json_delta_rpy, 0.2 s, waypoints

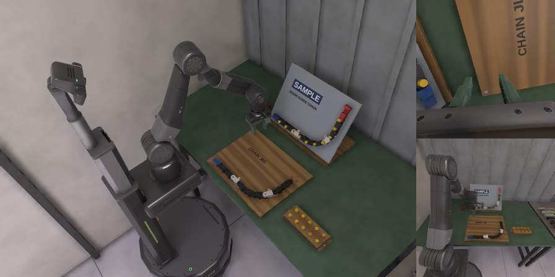R 515 -148 67, 0 0 -100, -99 14 0, 46. Base. Camera -203 -1047 1393, 29 59 -76, 80 -59 -15

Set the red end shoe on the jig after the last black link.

{"arm": {"position": {"x": 35.2, "y": 55.5, "z": 0.3}, "rotation": {"roll": 0.3, "pitch": 0.1, "yaw": 18.0}}}
